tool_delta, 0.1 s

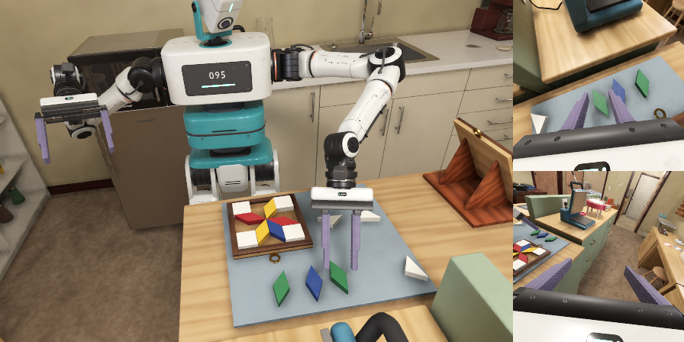R -444 399 691, 35 44 -83, -89 -11 -44, 128. L 150 601 497, -7 79 -61, -99 0 11, 48. Base. Camera 669, -3 57 82, 100 6 0

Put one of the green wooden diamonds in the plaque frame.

L499500501500500500500 B500500500
